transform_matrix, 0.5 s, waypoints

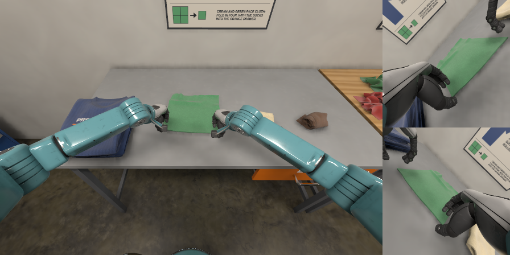R 569 -107 887, 10 7 -99, 98 17 11, 36, tips 15 21 124, 21 72 125, 4 72 125. L 598 119 888, 11 -4 -99, -96 24 -11, 36, tips 15 -21 124, 21 -73 125, 4 -73 125. Base. Head 0 49. Camera 134 0 1398, 66 0 -75, 0 -100 0
right matrix: -0.173 0.980 0.103 0.569 0.984 0.166 0.068 -0.107 0.049 0.113 -0.992 0.887; gripper: 0.036; thumb: 0.015 0.021 0.124; index: 0.021 0.072 0.125; middle: 0.004 0.072 0.125
left matrix: -0.239 -0.965 0.109 0.598 -0.971 0.237 -0.036 0.119 0.009 -0.114 -0.993 0.888; gripper: 0.036; thumb: 0.015 -0.021 0.124; index: 0.021 -0.073 0.125; middle: 0.004 -0.073 0.125
base: 0.000 0.000 0.000
head: 0.001 0.850

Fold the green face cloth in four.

right matrix: -0.172 0.985 -0.008 0.605 0.985 0.172 -0.001 -0.116 0.001 -0.008 -1.000 0.850; middle: 0.004 0.072 0.126
left matrix: -0.177 -0.984 -0.007 0.626 -0.984 0.177 0.000 0.116 0.001 0.007 -1.000 0.851
